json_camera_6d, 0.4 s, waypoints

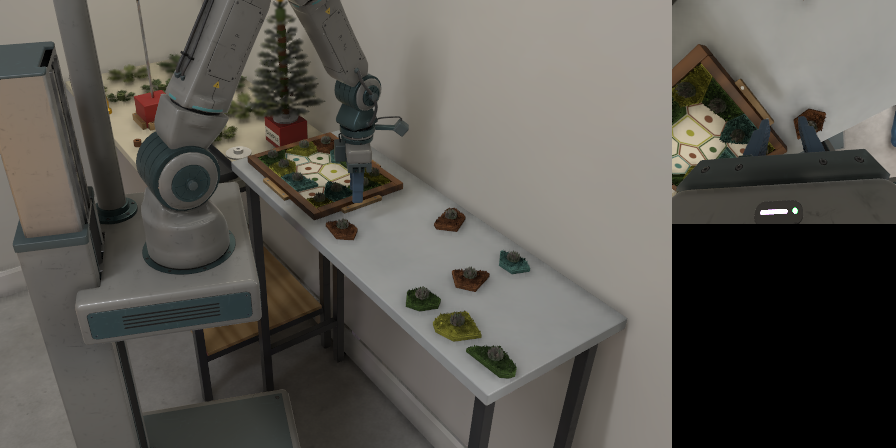R 42 -69 1494, 0 83 56, 8 55 -83, 40. Camera 1621, -1 -83 -55
{"arm": {"position": [0.042, -0.069, 1.494], "rotation": [0.997, -0.045, 0.062, 0.077, 0.555, -0.828], "gripper": 0.040}}

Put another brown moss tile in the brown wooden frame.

{"arm": {"position": [0.145, -0.010, 1.404], "rotation": [0.997, -0.046, 0.061, 0.076, 0.551, -0.831], "gripper": 0.040}}
